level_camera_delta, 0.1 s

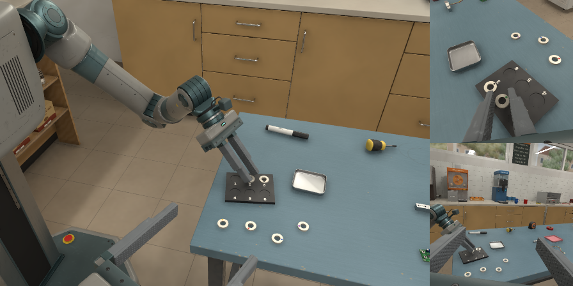R -10 419 310, 59 7 80, 80 7 -60, 128. L 94 660 693, 56 72 -41, -58 0 -81, 25. Camera 687, 0 62 78, 100 0 0

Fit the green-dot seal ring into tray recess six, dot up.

R500500500500500500500 L501490497500500500491
